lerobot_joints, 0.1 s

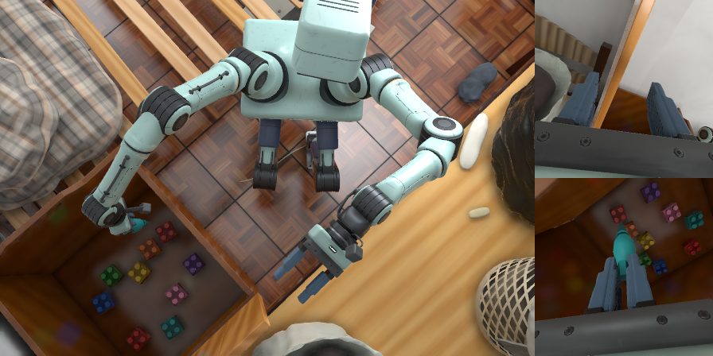R joints 29 21 -7 74 0 63 29, 356 -490 609, 4 9 -100, 92 38 7, 13. L joints 22 32 95 75 105 -35 28, 502 -47 1051, 72 -68 -13, -65 -73 21, 58. Torso joints 15. Camera 463 -113 2103, -16 1 -99, -4 100 1
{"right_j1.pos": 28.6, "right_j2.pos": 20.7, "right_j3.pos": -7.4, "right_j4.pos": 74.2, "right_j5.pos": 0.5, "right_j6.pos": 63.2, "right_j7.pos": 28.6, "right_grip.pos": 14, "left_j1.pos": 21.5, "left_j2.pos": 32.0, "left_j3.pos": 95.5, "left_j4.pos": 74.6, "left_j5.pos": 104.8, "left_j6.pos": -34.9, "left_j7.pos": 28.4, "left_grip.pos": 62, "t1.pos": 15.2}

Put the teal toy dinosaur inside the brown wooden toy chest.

{"right_j1.pos": 28.4, "right_j2.pos": 24.9, "right_j3.pos": -8.9, "right_j4.pos": 75.2, "right_j5.pos": -2.7, "right_j6.pos": 58.4, "right_j7.pos": 28.6, "right_grip.pos": 0, "left_j1.pos": 15.0, "left_j2.pos": 36.8, "left_j3.pos": 94.3, "left_j4.pos": 68.3, "left_j5.pos": 103.4, "left_j6.pos": -34.9, "left_j7.pos": 13.7, "left_grip.pos": 62, "t1.pos": 15.2}
